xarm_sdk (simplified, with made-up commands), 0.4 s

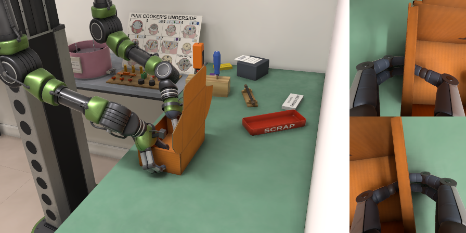R 511 -102 10, 47 2 -88, 7 -100 2, 4, tips 0 -12 128, 12 9 130, -12 10 131. L 490 107 15, 49 5 -87, 11 -99 0, 4, tips 0 9 127, 12 -12 130, -12 -12 130. Base. Camera 1039 -850 696, -47 74 -48, 86 51 -5
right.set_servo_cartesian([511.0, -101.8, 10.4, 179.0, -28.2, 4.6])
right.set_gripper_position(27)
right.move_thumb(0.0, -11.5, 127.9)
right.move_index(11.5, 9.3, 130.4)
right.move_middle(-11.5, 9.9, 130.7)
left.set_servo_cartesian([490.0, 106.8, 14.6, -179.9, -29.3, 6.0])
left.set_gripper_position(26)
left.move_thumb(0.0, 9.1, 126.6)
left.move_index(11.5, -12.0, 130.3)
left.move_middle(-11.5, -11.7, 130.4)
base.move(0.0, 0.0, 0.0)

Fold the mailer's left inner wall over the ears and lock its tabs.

right.set_servo_cartesian([510.3, -102.0, 0.4, 179.0, -29.7, 4.6])
right.set_gripper_position(0)
right.move_thumb(0.0, -5.0, 124.4)
right.move_index(11.5, 1.9, 126.5)
right.move_middle(-11.5, 2.8, 127.2)
left.set_servo_cartesian([490.1, 107.7, 9.3, -178.2, -30.3, 5.9])
left.set_gripper_position(0)
left.move_thumb(0.0, 6.7, 126.2)
left.move_index(11.5, -1.8, 124.2)
left.move_middle(-11.5, -2.5, 125.4)
base.move(0.0, -0.1, 0.0)
